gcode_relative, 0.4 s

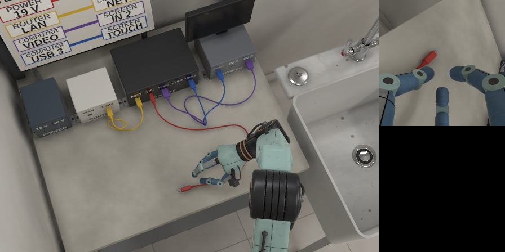R 401 -86 63, 14 80 -59, 90 14 41, 24, tips 0 -20 147, 18 10 146, -17 10 146. Base. Camera 83 145 1454, 31 -18 -93, -48 -88 1

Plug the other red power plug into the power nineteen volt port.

G91 G1 X-4.3 Y9.7 Z-7.5 A-0.2 B0.0 C0.7 S24.6
